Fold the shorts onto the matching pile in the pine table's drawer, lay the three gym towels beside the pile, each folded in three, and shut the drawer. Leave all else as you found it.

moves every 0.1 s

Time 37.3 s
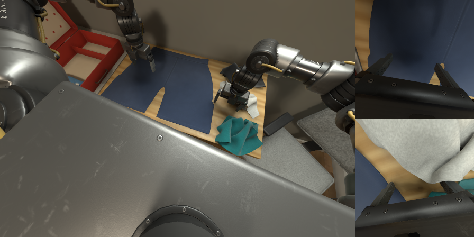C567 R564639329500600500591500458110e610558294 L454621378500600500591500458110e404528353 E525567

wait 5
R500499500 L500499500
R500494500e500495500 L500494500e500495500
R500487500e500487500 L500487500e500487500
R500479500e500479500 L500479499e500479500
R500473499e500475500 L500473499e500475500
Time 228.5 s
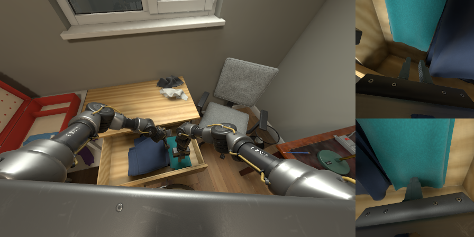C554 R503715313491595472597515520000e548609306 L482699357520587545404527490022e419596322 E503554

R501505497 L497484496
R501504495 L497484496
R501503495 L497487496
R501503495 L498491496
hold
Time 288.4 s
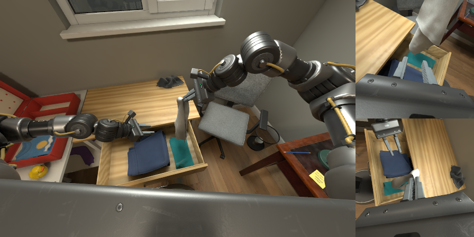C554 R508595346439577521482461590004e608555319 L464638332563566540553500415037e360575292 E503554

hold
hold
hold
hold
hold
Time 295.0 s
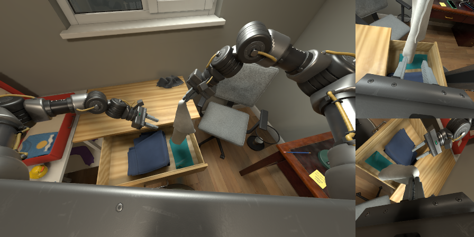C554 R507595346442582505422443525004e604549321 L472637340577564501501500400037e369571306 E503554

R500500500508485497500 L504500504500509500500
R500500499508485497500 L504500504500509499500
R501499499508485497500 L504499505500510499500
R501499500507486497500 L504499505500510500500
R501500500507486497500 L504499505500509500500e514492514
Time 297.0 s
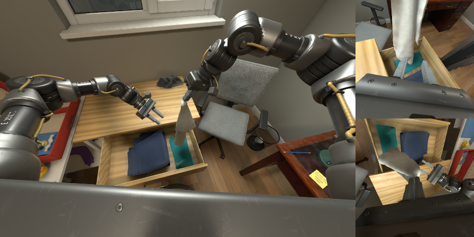C554 R508595346452588499421457457004e597539323 L477637346572562470462500408037e388565322 E503554

hold
hold
hold
hold
hold
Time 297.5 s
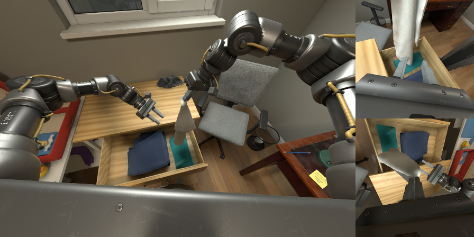C554 R508595346452588499421457457004e597539323 L477637346572562470462500408037e388565322 E503554

hold
hold
hold
hold
hold
hold
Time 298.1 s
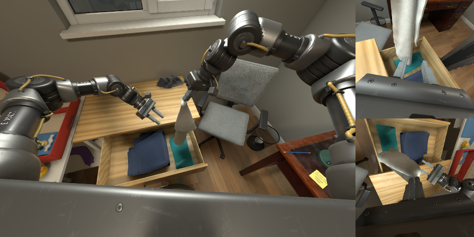C554 R508595346452588499421457457004e597539323 L477637346572562470462500408037e388565322 E503554

hold
hold
hold
hold
hold
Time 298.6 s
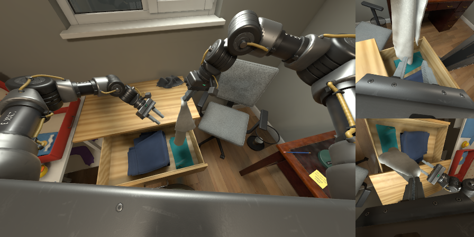C554 R508595346452588499421457457004e597539323 L477637346572562470462500408037e388565322 E503554

hold
hold
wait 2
L502502495500497499500
L504504489500493499496
L506507483500488499500
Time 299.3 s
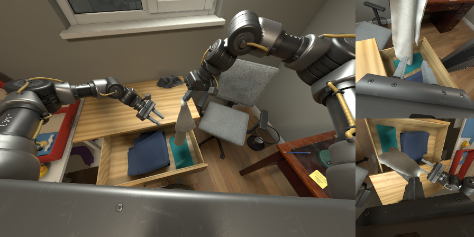C554 R508595346452588499421456457004e597539323 L477638344574562473466500406037e385567319 E503554

L509507481500485498494
L512507481499484497500
L514505484500484497500
L516505487500486498500
L517505488499490499500
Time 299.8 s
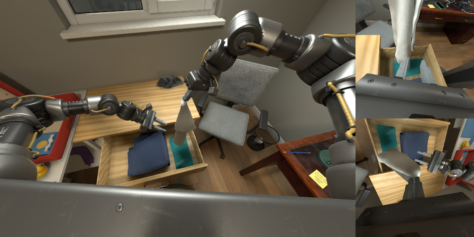C554 R508595346452588499421457457004e597539323 L484641336581559494492500400031e377577310 E503554

L517504492500495499500
L515503495
L509502498
hold
hold
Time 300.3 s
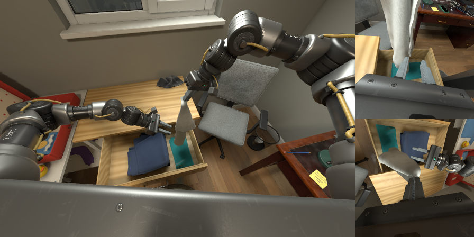C554 R508595346452588499421457457004e597539323 L490642333581558497496500400031e379580311 E503554

hold
hold
hold
L503500502
L506500503
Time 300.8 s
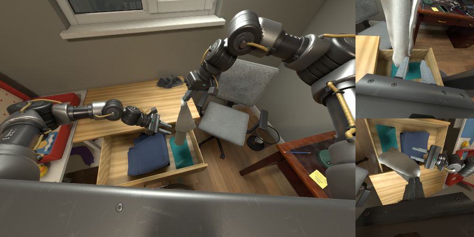C554 R508595346452588499421457457004e597539323 L490642334581558497496500400031e379580311 E503554

L510501504
L513502504e511500508
L514502503
L514502501
L514503500
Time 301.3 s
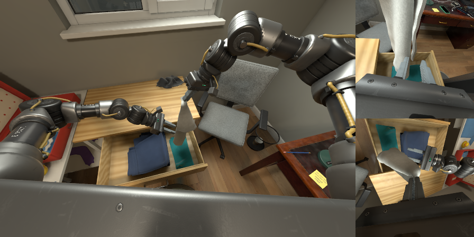C554 R508595346452588499421457457004e597539323 L495643335581558497496500400031e385582314 E503554

L514503499
L512502498
L509502497
L505501498
hold
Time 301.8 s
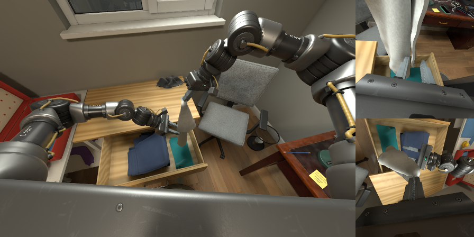C554 R508595346452588499421457457004e597539323 L501645334581558497496500400031e389584316 E503554

hold
hold
hold
hold
hold
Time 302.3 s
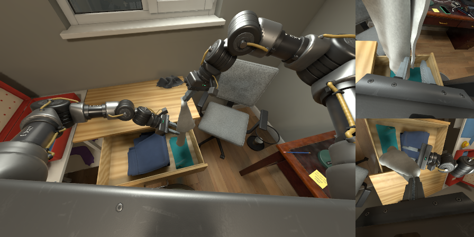C554 R508595346452588499421457457004e597539323 L502645334581558497496500400031e389584316 E503554

hold
hold
hold
hold
hold
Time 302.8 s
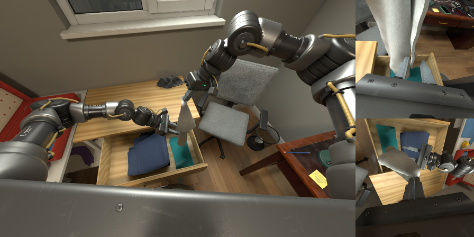C554 R508595346452588499421457457004e597539323 L502645334581558497496500400031e389584316 E503554

hold
hold
L501501500500500500489
L502501500500500500479
L503501499
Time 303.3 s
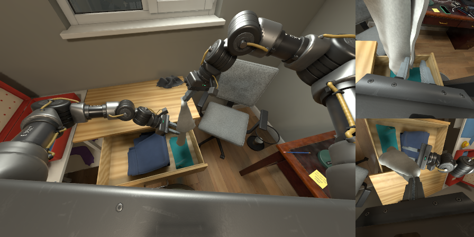C554 R508595346452588499421457457004e597539323 L502645334581558497496500400021e390584316 E503554

L503501499
hold
hold
L500500500500500500495
L500500500500500500495
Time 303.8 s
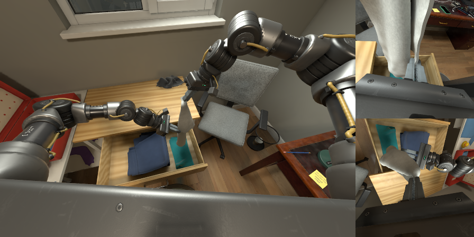C554 R508595346452588499421457457004e597539323 L503645334581558497496500400003e390584316 E503554

hold
L500499500
hold
hold
hold
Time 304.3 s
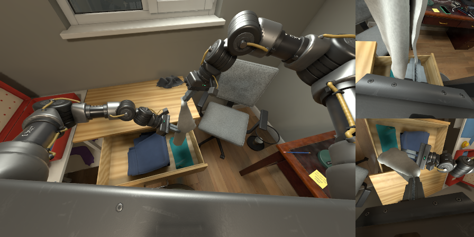C554 R508595346452588499421457457004e597539323 L503645334581558497496500400003e390584316 E503554

hold
hold
hold
hold
hold
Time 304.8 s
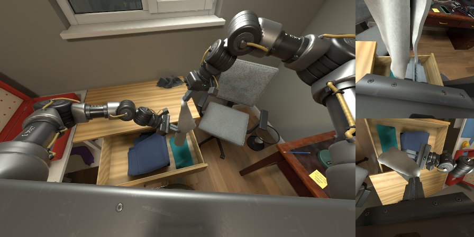C554 R508595346452588499421457457004e597539323 L503645334581558497496500400003e390584316 E503554

hold
hold
hold
hold
hold
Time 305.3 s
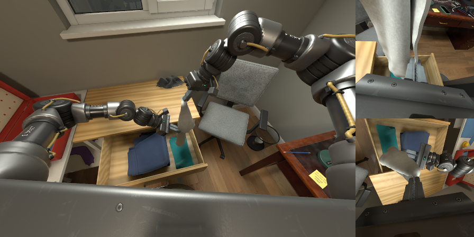C554 R508595346452588499421457457004e597539323 L503645334581558497496500400003e390584316 E503554

hold
hold
hold
hold
hold
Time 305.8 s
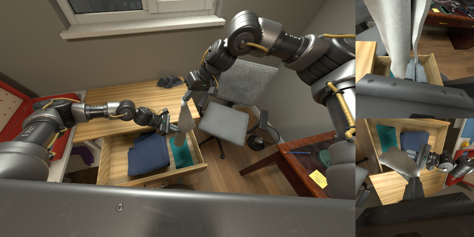C554 R508595346452588499421457457004e597539323 L503645334581558497496500400003e390584316 E503554

hold
hold
hold
hold
hold
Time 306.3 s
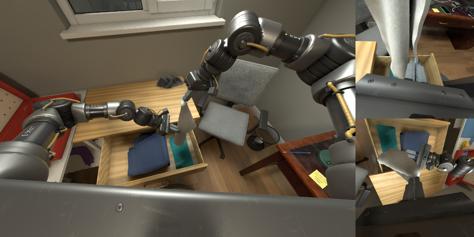C554 R508595346452588499421457457004e597539323 L503645334581558497496500400003e390584316 E503554

hold
hold
hold
hold
hold
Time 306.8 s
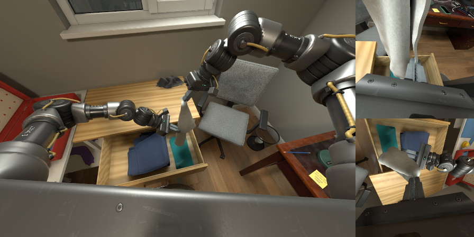C554 R508595346452588499421457457004e597539323 L503645334581558497496500400003e390584316 E503554

hold
hold
hold
hold
hold
hold
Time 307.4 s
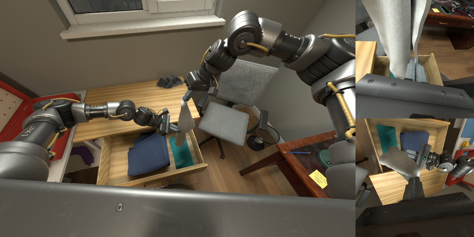C554 R508595346452588499421457457004e597539323 L503645334581558497496500400003e390584316 E503554

hold
hold
hold
hold
hold
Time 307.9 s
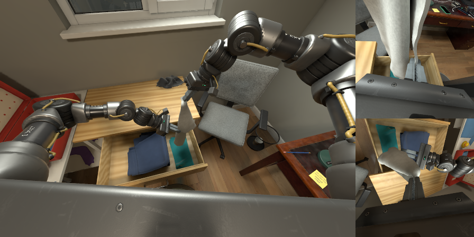C554 R508595346452588499421457457004e597539323 L503645334581558497496500400003e390584316 E503554

hold
hold
hold
hold
hold
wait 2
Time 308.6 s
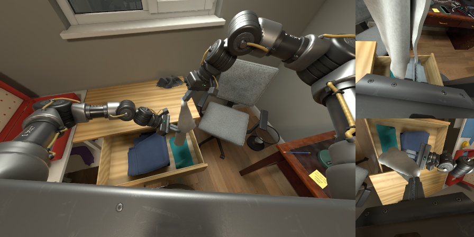C554 R508595346452588499421457457004e597539323 L503645334581558497496500400003e390584316 E503554

hold
hold
hold
hold
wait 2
R502500499498503500500 L497499501500500501500
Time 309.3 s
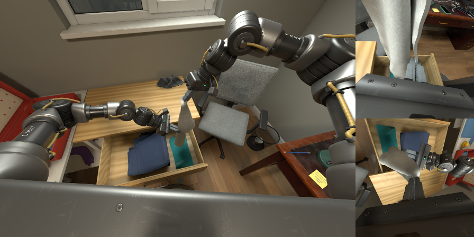C554 R508595346452588499421457457004e597539323 L503645334581558497496500400003e390584316 E503554

R505500498496508500500 L493498503500500503500
R508501496494512500500 L490496505500501505500
R510501495493515500500 L488495507500501506500
R511501495492518500500e513500495 L486494507501501507500
R511502495491519500500e514495494 L486494507501501508500
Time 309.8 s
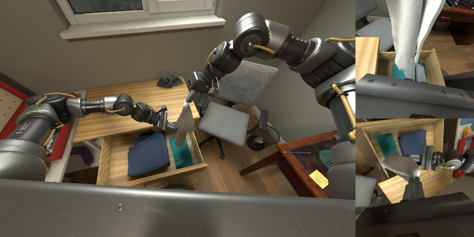C554 R512596344452588501414453481004e601541322 L497643337576565497495501400003e389579318 E503554

R510502494491518500500e513494494 L487493507500501508500
R510502494491518501500 L487492507500501507500
R509503494491519501500 L488492506500502507500
R508503494491518500500 L489492506500502507500
R508503494491518500500 L490492506500501508500
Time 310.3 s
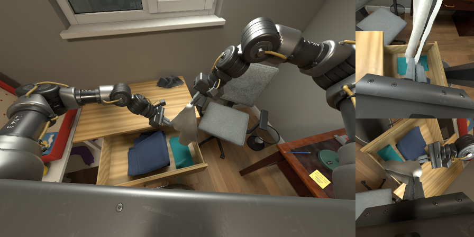C554 R516597341452588503414452517004e607541319 L491639341567574495493500400003e389570321 E503554

R507502495491518500500 L491492505501501508500
R506503494491518500500 L492491505502503507500e507479508
R506503494492518500500 L493490504502504507500
R506504494492518500500 L493489505503504508500
R506505494491519499500 L493488504503504508500
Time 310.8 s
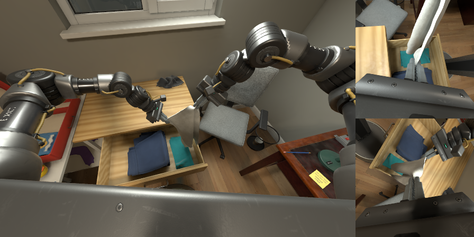C554 R520599339453588505423456547004e610543318 L487635343557582495489502401003e392560325 E503554

R505505494491518499500 L494486504503505507500
R505505494491518499500e503495498 L494486503504505507500
R505505494491518499500e504488497 L493486504504505507500
R505505493491518499500 L494485504504505508500
R505506493491518499500 L495485504503505508500
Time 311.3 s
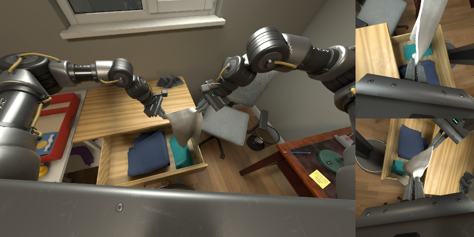C554 R522601336456590505443468576004e612541317 L483628345546589496480506402003e396550327 E503554

R504506493492518500500 L495486503503505507500
R504506494492519500500 L495487504503505507500
R504506494491519499500 L495487504504505507500
R503506493491518499500 L496488504504505508500
R502506492491518499500 L496489505504506507500
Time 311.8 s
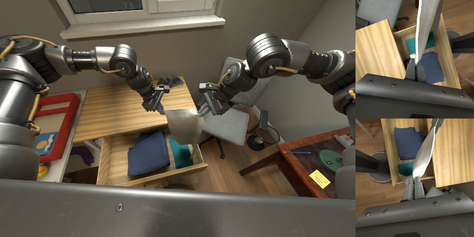C554 R525605332459591506474483595004e612543317 L481620347532595499470509405003e402540329 E503554

R502505492492518499500 L498491505504507506500
R502505493492518500500 L500493506505508504500
R501505492492518500500e501497500 L502493506506509503500
R501505492492519500500e499489499 L503493507506510502500
R500504491492519499500e498490501 L506493508506510501500
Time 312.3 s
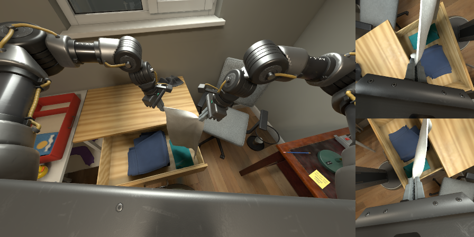C554 R525608328461592506507497600004e612542317 L481617350526597503455515412003e406535330 E503554

R500505491491518499500e498498502 L507494508506510501500
R500504491491518500500e498500501 L510493509507510501500
R500505491492519500500 L512495509507511501500
R500504491492519500500 L513495509506511501500
R500504491492518499500 L513495509506510501500
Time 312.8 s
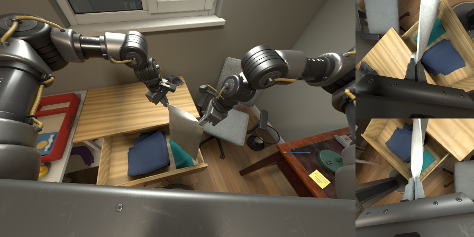C554 R525610324464593504539511591004e611542317 L486614355525596509439523424003e412532331 E503554

R499505491492518499500 L514496508507510501500
R499505493492519500500 L514497509507511500500
R499504494492519500500 L515498509507512500500
R499504494492519501500 L515499508507512499500
R499505494491518502500 L517500508507514499500
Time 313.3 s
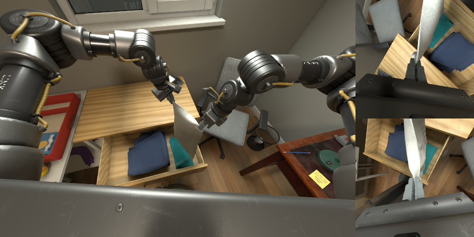C554 R525613320465594503566522571004e609543318 L493612360527595516426531441003e418531332 E503554

R499505494491518502500 L519502508507515498500e511502502
R499504495491518502500 L522503508507516498500e511502502
R498504495492518502500 L523504508507516497500e511504502
R498504496492519503500 L524505507507516497500
R498504496492518503500 L524506507507515497500
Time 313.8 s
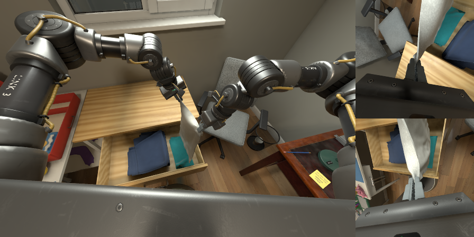C554 R524614318462593500583533546004e611547318 L503614364534592518415539465003e424532334 E503554

R498503497493514502500e504502499 L521505506506512498500
R498503498495510501500 L516504505505509498500
R499502499497506501500 L508502502503505499500
hold
hold
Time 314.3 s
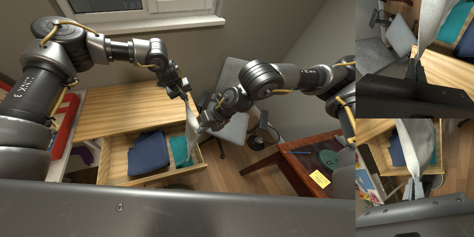C554 R523616317460592500588539525004e612548317 L511616366540590519411543483003e428534334 E503554

L500499500
hold
hold
hold
hold
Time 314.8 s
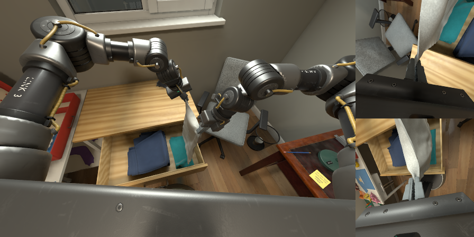C554 R523616317460591499588539525004e612548317 L511616366540590519411543483003e428534334 E503554

hold
hold
hold
hold
hold
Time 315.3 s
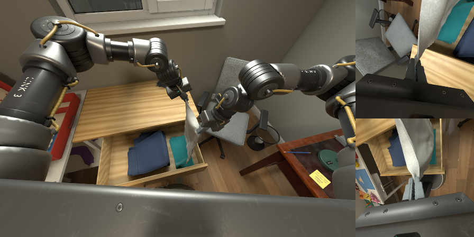C554 R523616317460591499588539525004e612548317 L511616366540590519411543483003e428534334 E503554

hold
hold
hold
hold
hold
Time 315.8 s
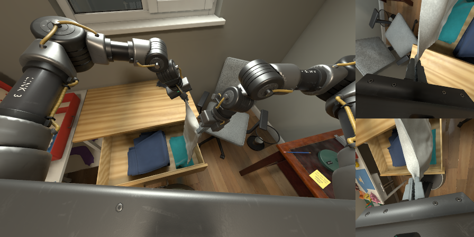C554 R523616317460592499588539526004e612548317 L511616366540590519411543483003e428534334 E503554

hold
hold
hold
hold
hold
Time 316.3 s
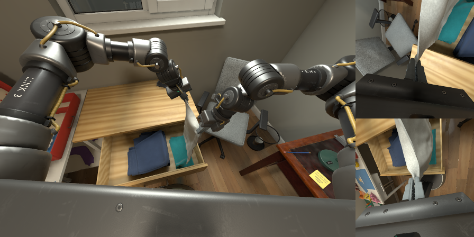C554 R523616317460591499588539526004e612548317 L511616366540590519411543483003e428534334 E503554

hold
hold
hold
hold
hold
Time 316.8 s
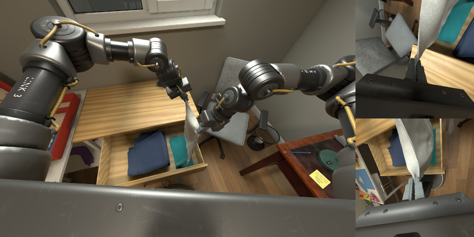C554 R523616317460591499588539526004e612548317 L511616366540590519411543483003e428534334 E503554

hold
hold
hold
hold
R501501500 L501501499
R503503500500501499500 L502502499
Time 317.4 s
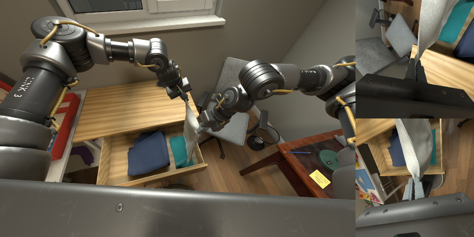C554 R524616317460592500588539525004e612548317 L512616366540590519411543483003e428534334 E503554

R505505499 L503503499
R506506499500500499500 L504504500500500501500
R506507499500500499500 L504504499
R506507499 L505504499500500502500
R506508499501500499500 L504504499
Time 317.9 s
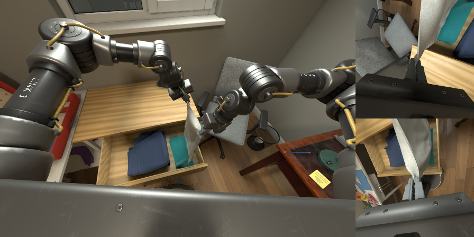C554 R527620316461592500589538525004e613550316 L514618366538591519411541483003e431535335 E503554

R507507499501500498500 L504504499
R507507499 L504504499500500501500
R506507500500501499500 L504504499
R506508500500501499500 L504504499501500502500
R506507499 L504504500
